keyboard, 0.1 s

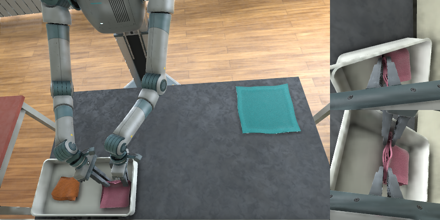R -396 1003 141, 43 82 -39, 0 -43 -90, 11. L -305 1002 141, -7 90 -42, 0 -42 -91, 11. Base. Camera 1056, -11 89 45, 99 12 0

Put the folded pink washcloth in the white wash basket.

R> f1 x4 L> x4
